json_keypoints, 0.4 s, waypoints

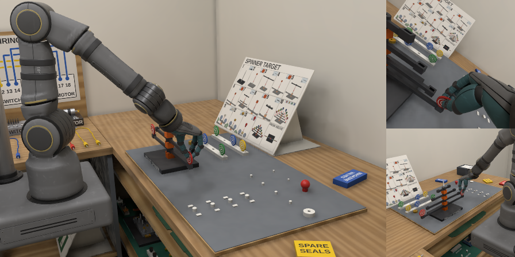R 409 -48 87, 5 19 -98, 100 -9 3, 0, tips 12 33 104, 20 44 105, 5 46 105. Base. Camera -5 -1045 487, 38 88 -29, 91 -41 -4
{"arm": {"points": [403.6, -71.1, 205.2, 399.5, -47.4, 87.2, 419.4, -49.2, 87.8], "thumb": [11.8, 33.1, 104.4], "index": [20.2, 44.3, 105.5], "middle": [5.1, 46.0, 105.1]}, "base": [0.0, 0.0, 0.000]}

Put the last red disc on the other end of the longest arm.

{"arm": {"points": [403.6, -71.0, 205.2, 397.2, -47.1, 87.2, 421.7, -49.3, 87.9], "thumb": [11.7, 30.4, 104.6], "index": [20.2, 48.0, 105.7], "middle": [5.0, 49.5, 105.3]}}
